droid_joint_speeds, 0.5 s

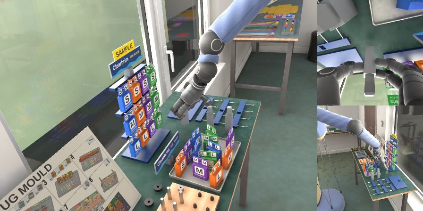R joints 81 39 -122 92 -35 -34 54, 866 -290 90, 49 -6 -87, 14 99 1, 21, tips 0 -24 158, 15 20 160, -15 20 160. Torso joints 918. Base. Camera 325 494 692, 57 -65 -50, -80 -59 -13

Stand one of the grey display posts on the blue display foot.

[0.04, 0.00, -0.02, 0.02, -0.02, 0.01, 0.03, 0.96, 0.000, 0.000, 0.000, 0.000, 0.000, 0.000, 0.000, 0.000, 0.000, -0.001, 0.000, 0.000, 0.000]
